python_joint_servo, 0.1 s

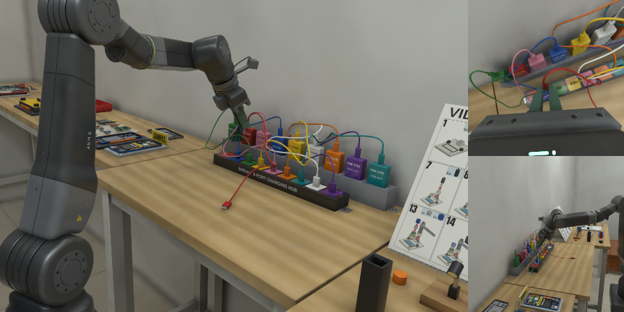R joints -22 22 73 -13 55 43, 640 120 141, 53 1 -85, -24 -96 -16, 11. Torso joints 226. Base. Camera -130 -672 385, 65 70 -29, 74 -67 4
arm.servo_j([-0.382, 0.392, 1.280, -0.230, 0.958, 0.752])
arm.gripper.move(0.011)
torso.move(0.226)
base.move(0.000, 0.000, 0.000)

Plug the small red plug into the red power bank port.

arm.servo_j([-0.440, 0.463, 1.248, -0.395, 0.808, 0.727])
arm.gripper.move(0.000)
